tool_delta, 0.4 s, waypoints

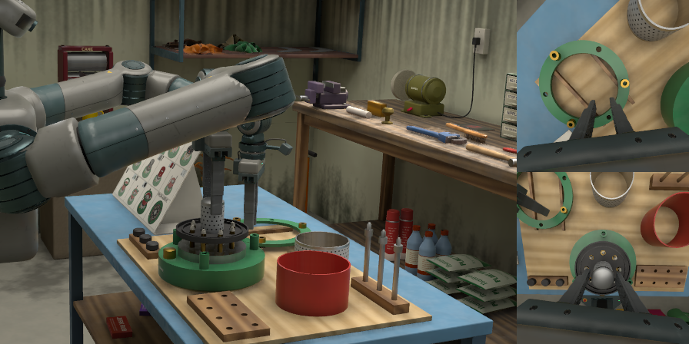R -82 474 1750, 0 100 0, 28 0 -96, 60. L 1 585 2012, 0 100 0, -14 0 -99, 33. Base. Camera 646, 1 22 98, 100 -4 0

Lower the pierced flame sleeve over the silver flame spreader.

R511502443500500500500 L500500499 B500500500
